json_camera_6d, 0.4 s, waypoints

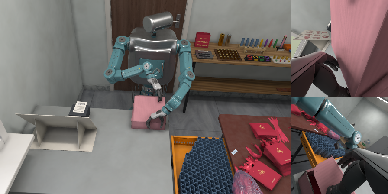R 82 0 1706, 4 87 49, 43 43 -79, 65, tips 15 6 124, 21 86 125, 4 87 125. L 66 198 1640, -6 89 45, 100 4 5, 65, tips 15 -7 124, 21 -87 125, 4 -87 125. Base. Camera 2041, 5 -76 -64
{"right": {"position": [0.082, 0.000, 1.706], "rotation": [0.901, -0.244, 0.360, 0.433, 0.430, -0.792], "gripper": 0.065, "thumb": [0.015, 0.006, 0.124], "index": [0.021, 0.086, 0.125], "middle": [0.004, 0.087, 0.125]}, "left": {"position": [0.066, 0.198, 1.640], "rotation": [-0.030, -0.455, 0.890, 0.998, 0.039, 0.053], "gripper": 0.065, "thumb": [0.015, -0.007, 0.124], "index": [0.021, -0.087, 0.125], "middle": [0.004, -0.087, 0.125]}, "base": [0.000, 0.000, 0.000]}

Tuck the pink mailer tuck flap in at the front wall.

{"right": {"position": [0.079, 0.034, 1.710], "rotation": [0.901, -0.244, 0.360, 0.419, 0.270, -0.867], "gripper": 0.064, "thumb": [0.015, 0.007, 0.125], "index": [0.021, 0.087, 0.125], "middle": [0.004, 0.087, 0.125]}, "left": {"position": [0.067, 0.198, 1.641], "rotation": [-0.030, -0.455, 0.890, 0.998, 0.039, 0.053], "gripper": 0.065, "thumb": [0.015, -0.007, 0.124], "index": [0.021, -0.087, 0.125], "middle": [0.004, -0.087, 0.125]}, "base": [0.000, 0.000, 0.000]}
